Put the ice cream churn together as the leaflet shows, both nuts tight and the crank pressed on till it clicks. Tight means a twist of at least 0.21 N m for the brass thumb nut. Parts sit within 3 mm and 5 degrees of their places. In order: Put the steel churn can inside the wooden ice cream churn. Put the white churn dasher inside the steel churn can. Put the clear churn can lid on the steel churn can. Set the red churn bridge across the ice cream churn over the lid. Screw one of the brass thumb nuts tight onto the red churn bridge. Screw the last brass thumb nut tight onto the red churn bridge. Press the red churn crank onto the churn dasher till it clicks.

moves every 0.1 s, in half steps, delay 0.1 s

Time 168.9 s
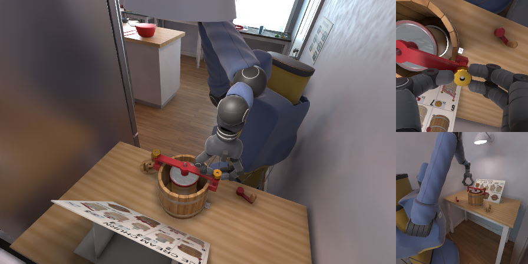C541 R528628346500600499596500471022t500476658i515519659m485522659e510525461

R503500497500608500500
R500500497500608500500e463528474
R500500497501608501500
R500500497501608501500
R500500497501602501500t500512494i500492496m500490495e469528474
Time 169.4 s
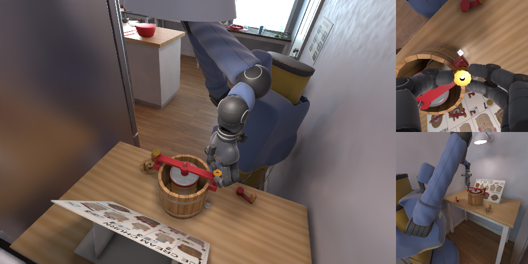C541 R528628345500600499525499403021t500476658i515519659m485521660e498533456

R500500500501568501500t500505498i500497499m500496499
R500500500503530500500t500499500i500501500m500501500
R500500500503510500500t500498500i500502500m500502500
Rt500497500i500503500m500503500
Rt500496500i500504500m500504500
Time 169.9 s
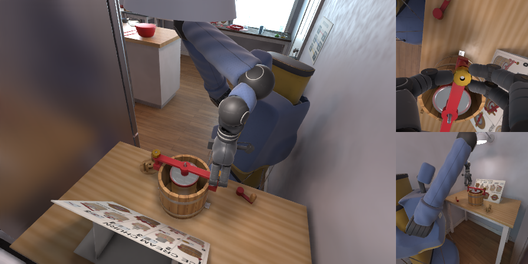C541 R528628345500600500484500401025t500474658i515521659m485523660e496535453

Rt500495500i500508500m500506500
Ri500507501
Rt500499500
R503498500500498500500
R501498499500466500500
